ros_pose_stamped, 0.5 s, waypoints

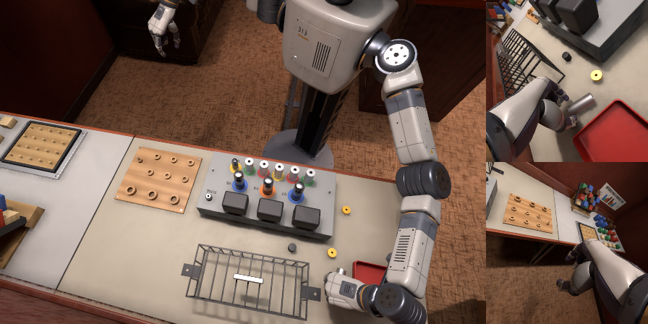R 399 -420 257, 0 0 -100, 100 0 0, 28, tips 14 17 124, 15 77 126, 7 43 75, -10 40 66, -21 39 60. L 590 489 32, -6 16 -99, -31 93 17, 22, tips 15 -21 124, 15 -73 126, 6 -44 74, -10 -40 66, -21 -39 60. Base. Camera 775 334 854, -32 -35 -88, -69 73 -4
right_pose: {position: {x: 0.3989, y: -0.4199, z: 0.2574}, orientation: {x: -0.708, y: -0.706, z: 0.001, w: 0.000}}
right_gripper: {position: 0.0277}
right_thumb: {thumb_x: 0.0144, thumb_y: 0.0174, thumb_z: 0.1239}
right_index: {index_x: 0.0150, index_y: 0.0768, index_z: 0.1257}
right_middle: {middle_x: 0.0065, middle_y: 0.0433, middle_z: 0.0748}
right_ring: {ring_x: -0.0098, ring_y: 0.0402, ring_z: 0.0661}
right_little: {little_x: -0.0214, little_y: 0.0387, little_z: 0.0597}
left_pose: {position: {x: 0.5901, y: 0.4892, z: 0.0319}, orientation: {x: 0.160, y: -0.983, z: -0.085, w: 0.015}}
left_gripper: {position: 0.0223}
left_thumb: {thumb_x: 0.0151, thumb_y: -0.0211, thumb_z: 0.1243}
left_index: {index_x: 0.0149, index_y: -0.0731, index_z: 0.1257}
left_middle: {middle_x: 0.0064, middle_y: -0.0436, middle_z: 0.0741}
left_ring: {ring_x: -0.0099, ring_y: -0.0402, ring_z: 0.0660}
left_little: {little_x: -0.0213, little_y: -0.0393, little_z: 0.0597}
base: {forward: 0.0000, left: 0.0000, turn_left: 0.000}

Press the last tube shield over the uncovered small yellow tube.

right_pose: {position: {x: 0.3991, y: -0.4196, z: 0.2574}, orientation: {x: -0.708, y: -0.706, z: 0.001, w: 0.001}}
right_gripper: {position: 0.0272}
right_middle: {middle_x: 0.0065, middle_y: 0.0435, middle_z: 0.0752}
right_little: {little_x: -0.0208, little_y: 0.0388, little_z: 0.0591}
left_pose: {position: {x: 0.5899, y: 0.4893, z: 0.0101}, orientation: {x: 0.160, y: -0.983, z: -0.085, w: 0.014}}
left_gripper: {position: 0.0225}
left_thumb: {thumb_x: 0.0150, thumb_y: -0.0212, thumb_z: 0.1243}
left_index: {index_x: 0.0149, index_y: -0.0728, index_z: 0.1257}
left_middle: {middle_x: 0.0064, middle_y: -0.0437, middle_z: 0.0743}
left_ring: {ring_x: -0.0099, ring_y: -0.0403, ring_z: 0.0657}
left_little: {little_x: -0.0211, little_y: -0.0393, little_z: 0.0598}
